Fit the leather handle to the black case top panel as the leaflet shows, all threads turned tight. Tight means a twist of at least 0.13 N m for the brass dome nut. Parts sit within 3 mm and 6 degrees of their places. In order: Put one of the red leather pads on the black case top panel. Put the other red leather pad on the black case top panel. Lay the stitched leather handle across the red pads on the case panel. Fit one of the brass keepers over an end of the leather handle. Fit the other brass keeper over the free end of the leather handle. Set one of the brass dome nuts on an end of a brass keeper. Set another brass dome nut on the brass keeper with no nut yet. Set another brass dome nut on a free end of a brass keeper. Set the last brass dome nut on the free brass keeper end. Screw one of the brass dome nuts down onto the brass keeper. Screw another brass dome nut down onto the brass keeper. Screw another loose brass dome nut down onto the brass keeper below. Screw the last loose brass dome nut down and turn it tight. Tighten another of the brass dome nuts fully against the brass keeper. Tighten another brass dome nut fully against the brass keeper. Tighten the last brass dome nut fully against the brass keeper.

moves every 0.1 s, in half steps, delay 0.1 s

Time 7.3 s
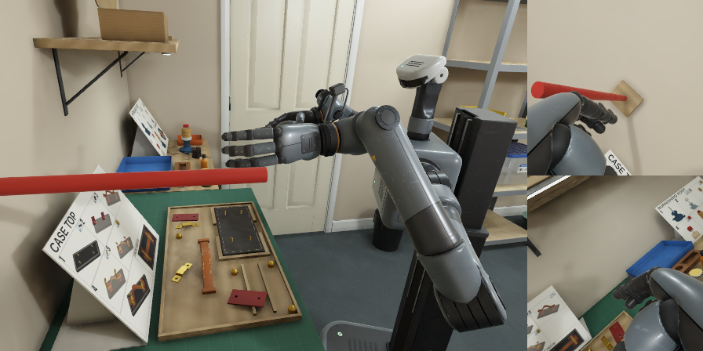C522 R522574532451540423417506555096t517487622i529606624m506607625r482607621e623589613 L495542398409517539540506591096t517513622i529394624m506393625r482393621e595599361

hold
L498500511500502500500
L493500529500508500500
L486500547500514500500
L484500564500518500500
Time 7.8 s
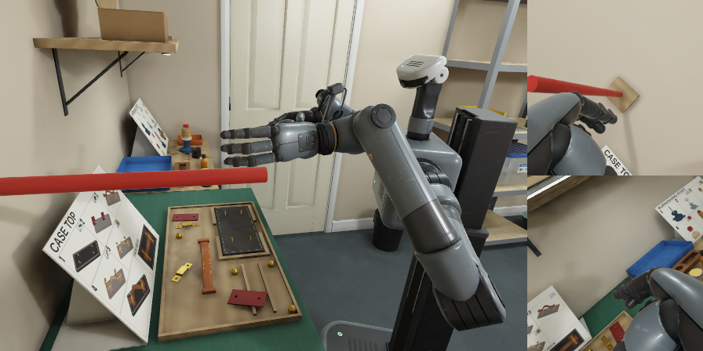C522 R522574532451540423417506555096t517487622i529606624m506607625r482607621e623589613 L494542404412517544545506589096t517513622i529394623m506393625r482393621e593597361

L484500573500518500500
L487500575500520500500
L490500575500520500500
L494500574500520500500
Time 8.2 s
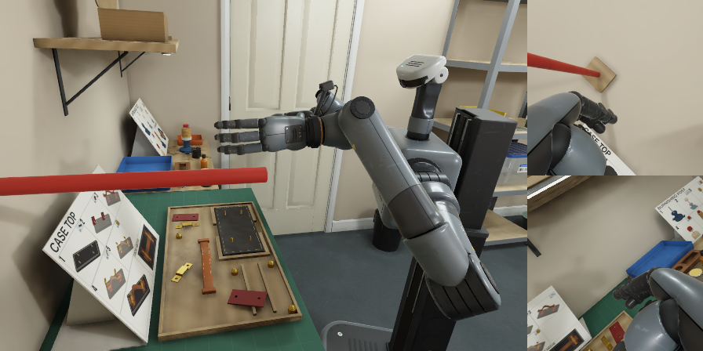C522 R522574532451540423417506555096t517487622i529606624m506607625r482607621e623589613 L491542421419517556558506581096t517513622i529394623m506393625r482393621e588590360

L497500565500518500500
L498500552500514500500
L500500533500510500500
L502500513
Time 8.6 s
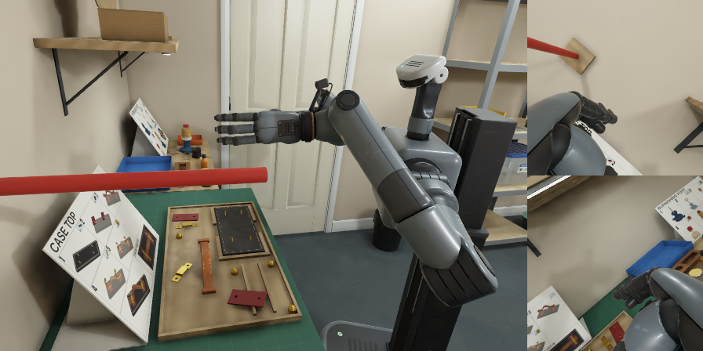C522 R522574532451540423417506555096t517487622i529606624m506607625r482607621e623589613 L490542433426517565566506575096t517513622i529394623m506393625r482393621e585584361

hold
hold
hold
R500496500 L500496500
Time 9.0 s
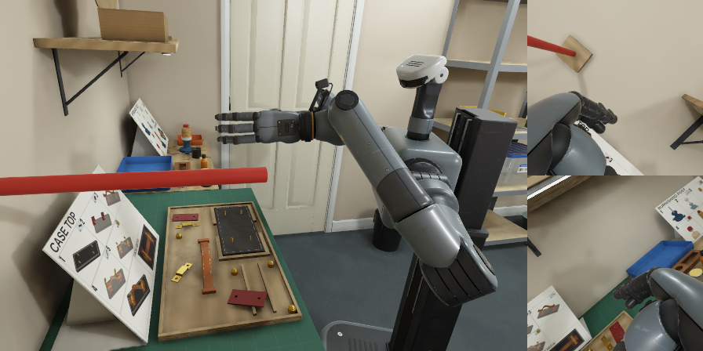C522 R522574532451540423417506555096t517487622i529606624m506607625r482607621e623589613 L491542433426517565567506574096t517513622i529394623m506393625r482393621e585584361

R500488500e500488500 L500488500e503484500
R500476500e500476500 L500476500e503472500
R500466500e500466500 L500464500e500464500
R501456501e500458500 L500456500e500458500
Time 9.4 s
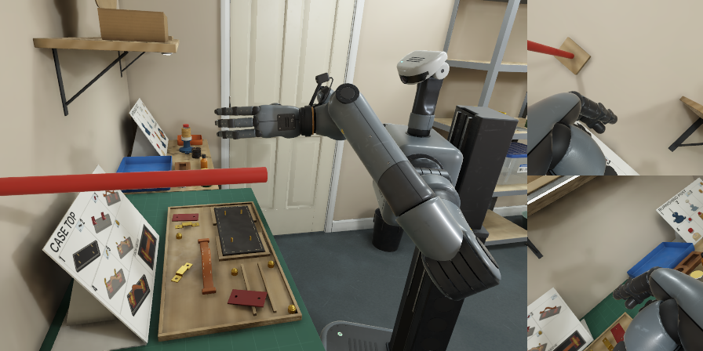C522 R522569532451540423417506555096t517487622i529606624m506607625r482607621e623584613 L490537433426517565567506574096t517513622i529394623m506393625r482393621e585579361

R500448500e499452501 L500448500e500450500
R500448500e497450500 L500446500e499450501
R500454500e500454500 L501454499e500456500
R500456500e500456500 L500456500e500456500
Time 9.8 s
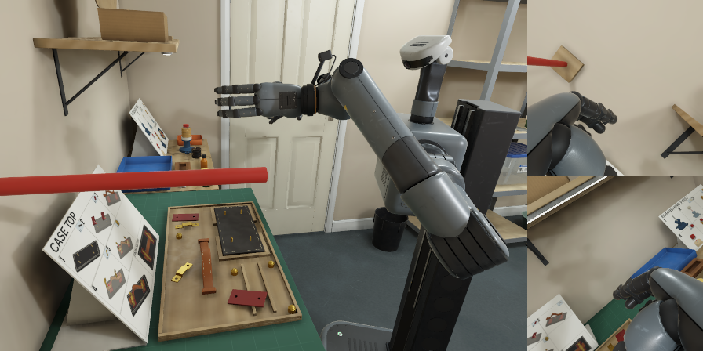C522 R522557532451540423417506555096t517487622i529606624m506607625r482607621e622574613 L491526433426517565567506574096t517513622i529394623m506393625r482393621e585568361

R501458499e500458500 L500458500e500458500
R500458500e500458500 L500458500e500458500
R500458500e500458500 L500458500e500460500
R500458500e500458500 L500458500e500458500
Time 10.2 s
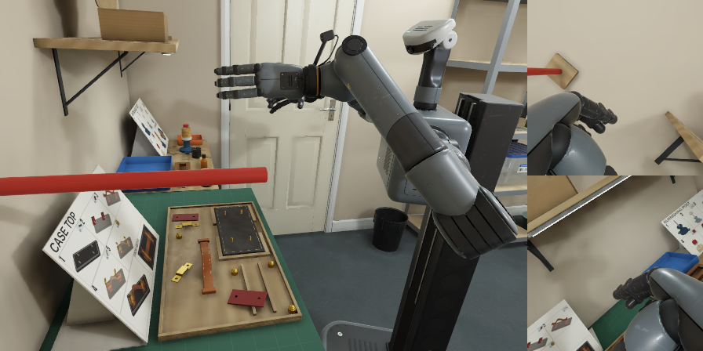C522 R522548532451540423417506555096t517487622i529606624m506607625r482607621e622564613 L490516434426517565567506574096t517513622i529394623m506393625r482393621e585558361

R500460500e500460500 L500460500e500460500
R500460500e500460500 L500460500e500460500
R500460500e500462500 L500462500e501462499
R500460500e500460500 L500460500e501460499
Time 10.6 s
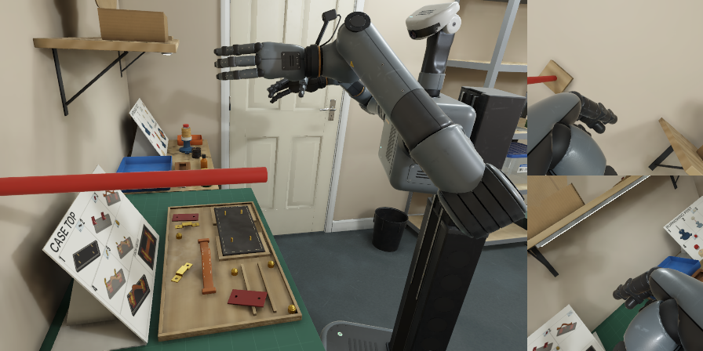C522 R522539532451540423417506555096t517487622i529606624m506607625r482607621e622555613 L490507434426517565567506574096t517513622i529394623m506393625r482393621e585550361

R500460500e500460500 L500460500e500460500
R501462501e503462500 L501462499e503464500
R500464500e503464500 L500464500e501464499
R501470499e504466498 L500470500e503468500
